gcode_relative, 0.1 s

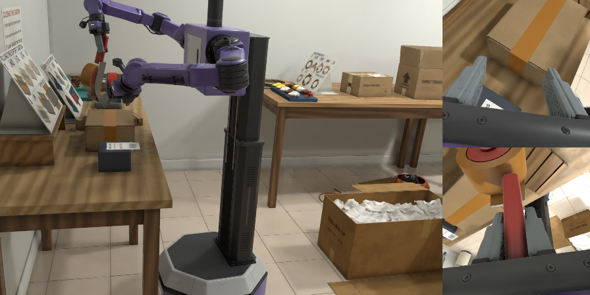R 451 -380 340, -15 26 -96, -56 -82 -13, 26. L 448 139 218, 24 -73 -64, -95 -31 0, 75. Base. Camera 617 1735 589, -32 -89 -31, -95 32 6

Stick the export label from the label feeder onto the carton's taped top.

T1 G91 G1 X3.6 Y1.7 Z5.4 A-2.8 B-1.0 C-3.4 S16.2
